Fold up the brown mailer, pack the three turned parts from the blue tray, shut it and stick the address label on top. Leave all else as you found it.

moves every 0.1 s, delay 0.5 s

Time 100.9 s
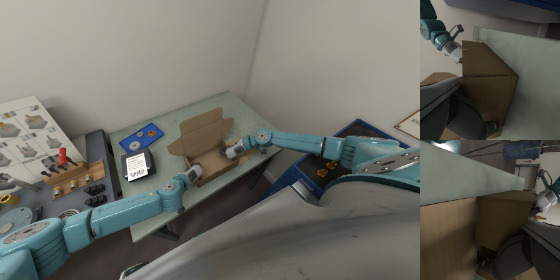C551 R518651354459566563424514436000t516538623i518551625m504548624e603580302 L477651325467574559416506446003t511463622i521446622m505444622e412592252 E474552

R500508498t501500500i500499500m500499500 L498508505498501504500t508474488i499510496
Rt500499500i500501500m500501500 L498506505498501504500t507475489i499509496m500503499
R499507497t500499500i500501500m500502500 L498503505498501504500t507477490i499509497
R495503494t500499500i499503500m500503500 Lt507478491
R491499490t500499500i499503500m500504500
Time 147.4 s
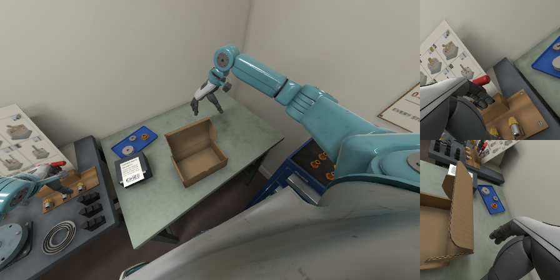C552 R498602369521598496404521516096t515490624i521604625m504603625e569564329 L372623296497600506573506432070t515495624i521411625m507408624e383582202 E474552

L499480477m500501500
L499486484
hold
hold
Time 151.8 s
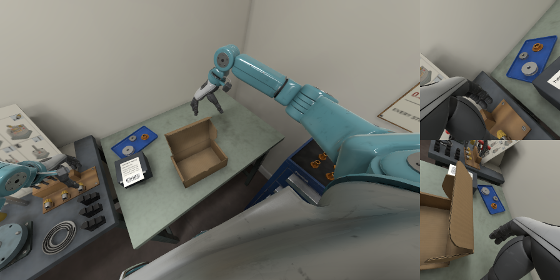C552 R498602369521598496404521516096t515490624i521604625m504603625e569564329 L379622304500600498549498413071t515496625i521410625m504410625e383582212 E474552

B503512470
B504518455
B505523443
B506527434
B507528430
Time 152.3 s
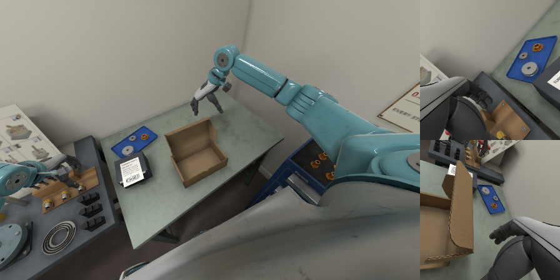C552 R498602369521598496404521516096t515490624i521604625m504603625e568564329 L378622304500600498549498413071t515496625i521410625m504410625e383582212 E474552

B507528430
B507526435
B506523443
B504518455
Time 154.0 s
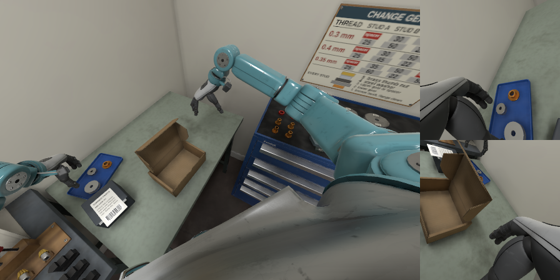C552 R498602369521598496404521516096t515490624i521604625m504603625e569564329 L379622305500600498549498413071t515496625i521410625m504410625e383582212 E474552

E602500
E572500
hold
hold
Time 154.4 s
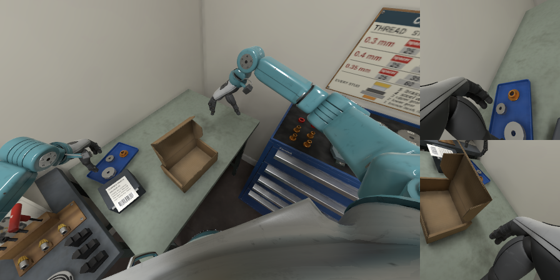C552 R532602365520598491410521539096t515490624i521604625m504603625e590564310 L400622332500600498526498403071t515496625i521410625m504410625e381582241 E488552

hold
hold
hold
hold
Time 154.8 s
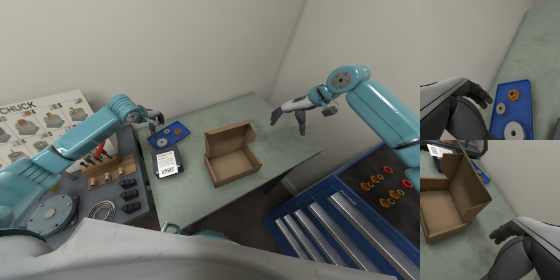C552 R584602340514598484434521572096t515490624i521604625m504603625e614564265 L450622365499600498483498401071t515496625i521410625m504410625e396582290 E513552

L499502501
L495515504501498500500
L491529506501497499500t500501500
L490538507501496499500t500496500i500503500m500502500
L491539507501497499500t500499500i500502500
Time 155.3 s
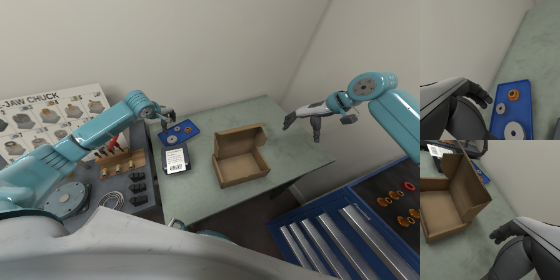C552 R586602338514598484436521574096t515490624i521604625m504603625e615564263 L453622366499600498482498402071t515496625i521410625m504410625e397582292 E514552

L494539505501498500500t500496500i500503500
L497537502t500493500i500505500m500503500
L500529500t500500499i501500500m500501500
L500519500t500502500i500499500
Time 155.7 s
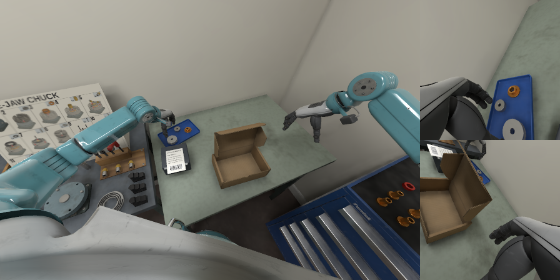C552 R586602338514598484436521574096t515490624i521604625m504603625e615564263 L450631368500600499485499401071t515496625i521410625m504410625e398585289 E514552

L500514500
L500512500
L501507500
L500503500
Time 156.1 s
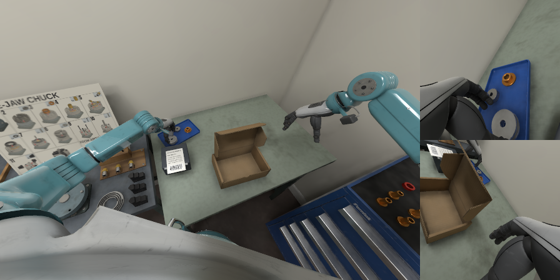C552 R586602338514598484436521574096t515490624i521604625m504603625e615564263 L448646369500600499487499401062t515491625i521415625m504413625e401589287 E514552

hold
Lt500498500i500503500m500503500
Lt500493500i500508500m500508500
Lt500489500i500512500m500512500
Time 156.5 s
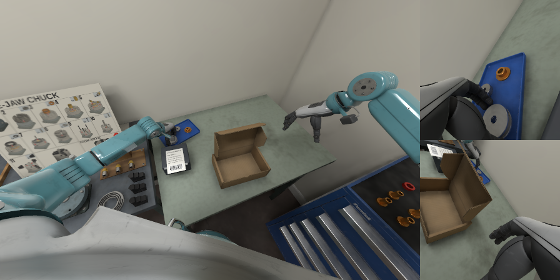C552 R586602338514598484436521574096t515490624i521604625m504603625e615564263 L448651369500600500487500401067t515494625i521413625m504413625e403591287 E514552

Lt500489500i500512500m500512500
Lt500490500i500512500m500512500
Lt500502500i500499500m500505500
Lt500496499i500503499m500500499
Lt501485497i500508498m500501498
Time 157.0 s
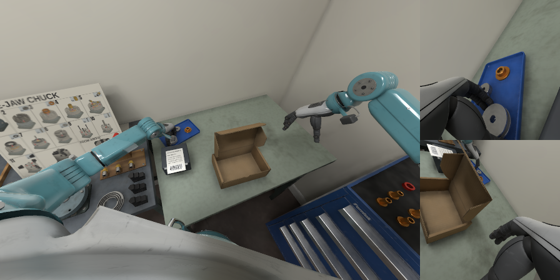C552 R586602338514598484436521574096t515490624i521604625m504603625e615564263 L448651369500600500487500401058t515490625i521418625m504417625e403591287 E514552

Lt502476495i500514497m500505498
Lt502477495i499515497m500507498
L500498500t502477495i499518496m500510498
L500490500m500509498
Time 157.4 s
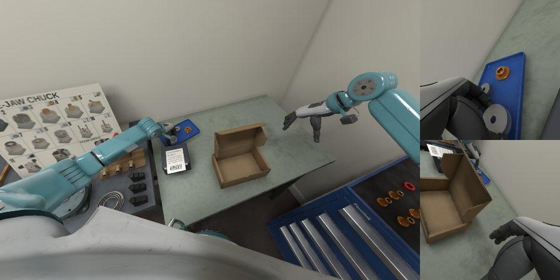C552 R586602338514598484436521574096t515490624i521604625m504603625e615564263 L448651369500600500487500401046t515487625i521425626m504427626e403591287 E514552

L500479500
L500466501
L500460500
L500472500
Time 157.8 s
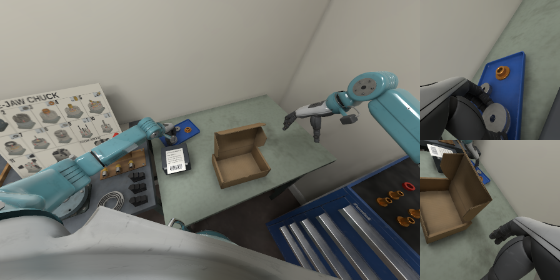C552 R586602338514598484436521574096t515490624i521604625m504603625e615564263 L448651369500600500487500401042t515483624i521425625m504426625e402591287 E514552

L500489500
hold
hold
hold
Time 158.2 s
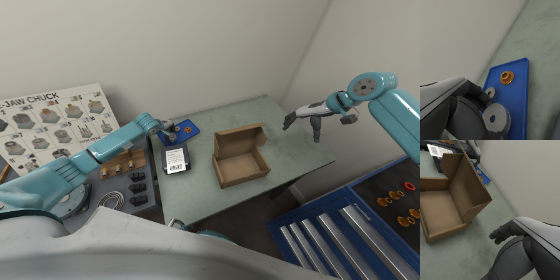C552 R586602338514598484436521574096t515490624i521604625m504603625e615564263 L448641369500600500487500401042t515483624i521425625m504427625e399587288 E514552

L514491485500504500500e495497498
L529483471500509500500e493497497
L536479463500511500500
L535479463500511500500
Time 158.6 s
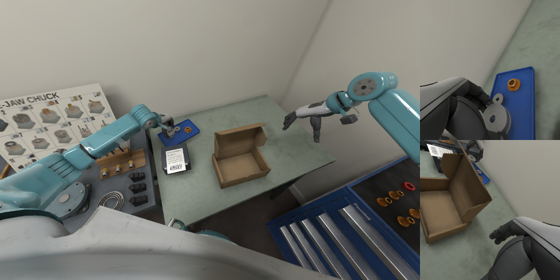C552 R586602338514598484436521574096t515490624i521604625m504603625e615564263 L448636369500600500487500401042t515483624i521425625m504427625e399587288 E514552

L535478463500511500500
L535480462499511500500
L536484461499511500500
L535489460500510500500
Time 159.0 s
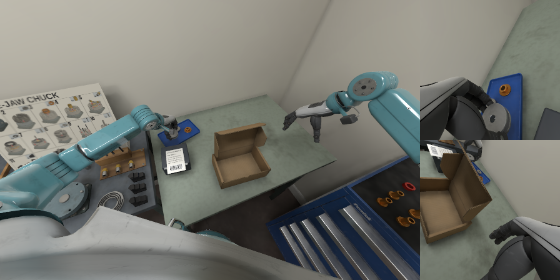C552 R586602338514598484436521574096t515490624i521604625m504603625e615564263 L458630360500600500477500403042t515483624i521425625m504427625e397586287 E514552

L535496459500509500500t501477495
L534502457499509500500
L533507457499508500500
L532510457500507499500
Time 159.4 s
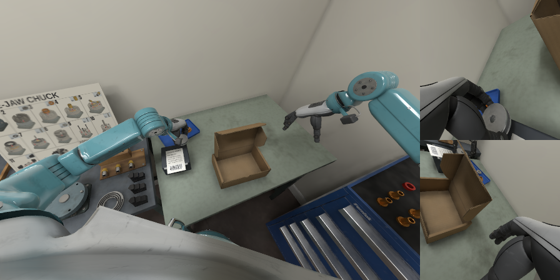C552 R586602338514598484436521574096t515490624i521604625m504603625e615564263 L472622344500600500462500407042t515483624i521425625m504427625e399587288 E514552

L532511457500507499500
L533510458499507500500e525516493
L538507467499506500500e533515498
L543503479e541514502
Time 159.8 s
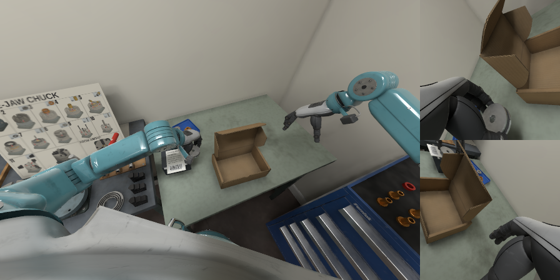C552 R586602338514598484436521574096t515490624i521604625m504603625e615564263 L488623324500600500450500413042t515483624i521425625m504427625e406594287 E514552

L545501500500498500500
L546500518500492500500
L546502528500487500500
L544507530500485500500
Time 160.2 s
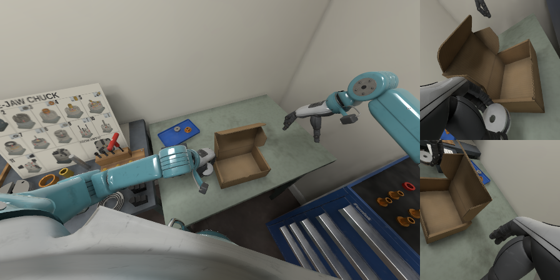C552 R586602338514598484436521574096t515490624i521604625m504603625e615564263 L501627310500600500443500418042t515483624i521425625m504427625e417601284 E514552

L539517529500486499500
L531528527500488499500
L518540521
L506547515501497500500e504503495
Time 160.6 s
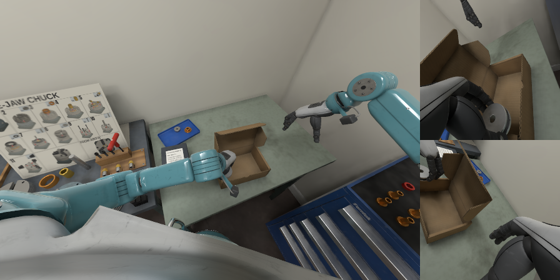C552 R586602338514598484436522574096t515490624i521604625m504603625e615564263 L520627314500600500451500413042t515483624i521425625m504427625e439604287 E514552

L500538508e498503496
L498523503500499499500e497503497
L499514501
L499511500t500483497i499513497m501506498
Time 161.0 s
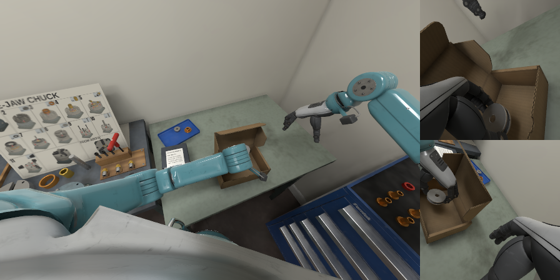C552 R586602338514598484436521574096t515490624i521604625m504603625e614564263 L533638325500600499465499406042t515483624i521425625m504427625e454603286 E514552

L499507500501500500500t500494499i500504499m500502499
Lt500501500i500499500m500499500
Li500499500
Lt500501500i500498500m500498500
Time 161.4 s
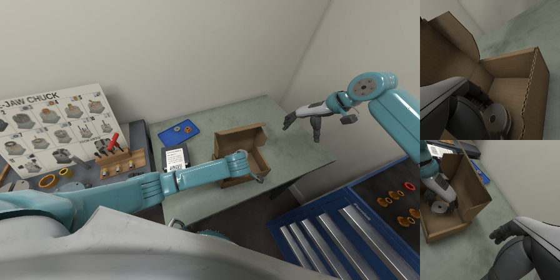C552 R586602338514598484436521574096t515490624i521604625m504603625e615564263 L533650327500600499467499406042t515483624i521425625m504427625e454604285 E514552

Lt500502500i500498500m500497500
Lt500505500i500494500m500492500
Lt501510500i500489500m500488500
Lt501507500i500492500m500491500
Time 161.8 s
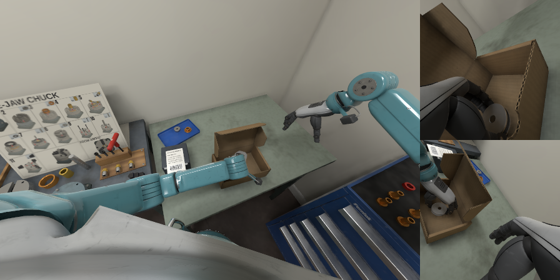C552 R586602338514598484436521574096t515490624i521604625m504603625e615564263 L533651327500600500467500406046t515485624i521424625m504426625e453605284 E514552

Lt500503500
hold
hold
L500496500
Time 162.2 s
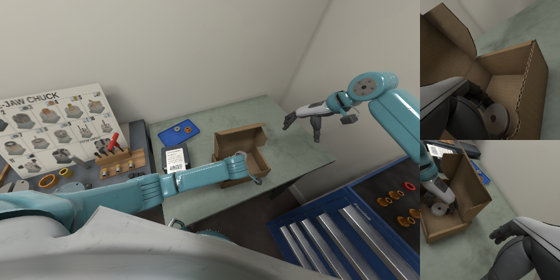C552 R586602338514598484436521574096t515490624i521604625m504603625e615564263 L533651327500600500467500406058t515490624i521417625m504418625e453605284 E514552

L501475497
L499453494500501500500
L490446486500504500500e490495510
L477453479500508500500
L463469471500513501500
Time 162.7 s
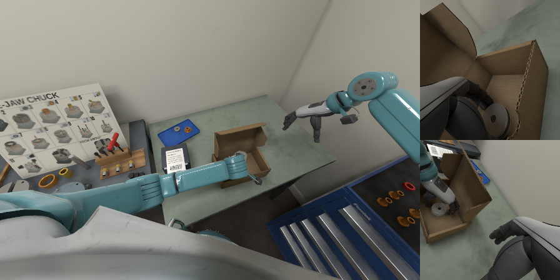C552 R586602338514598484436521574096t515490624i521604625m504603625e615564263 L533651327500600500467500406065t515494624i521413625m504413625e453605284 E514552

L454485467499515501500t500499500i500501500m500501500
L449498466499512501500
L447506468499507501500t500497500i500503500m500503500
L447514474500500501500t500495500m500501500e441497478
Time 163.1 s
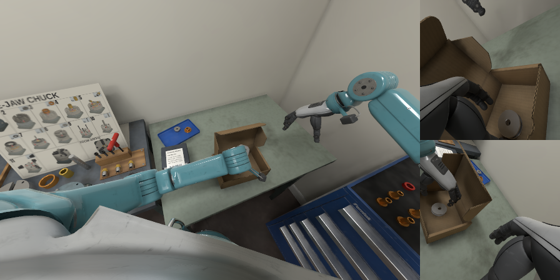C552 R586602338514598484436521574096t515490624i521604625m504603625e614564263 L529631321501600501462501408065t515494624i521413625m504413625e449604287 E514552

L449518486500493500500t501489500i500506500m500503500e446492478
L459513514499490500500t500499500i500501500m500501500
L470505540499491500500t500494500i500505500m500504500
L481497556500492501500t500502500i500501500
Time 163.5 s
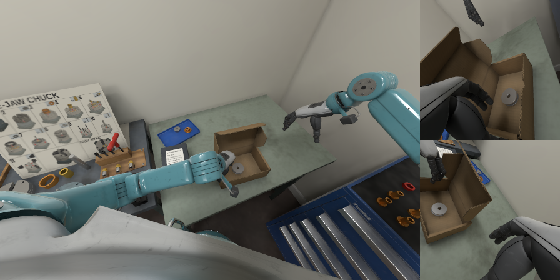C552 R586602338514598484436521574096t515490624i521604625m504603625e615564263 L509628308500600500447500415063t515492624i521414625m504414625e427605283 E514552

L487492560500493501500t499500500i500502500
L489491561500494500500t500501500m500502500
L489492561500496500500t500499500i500501500m500502500
L486495560500497500500t500496500i500503500m500501500e502485523
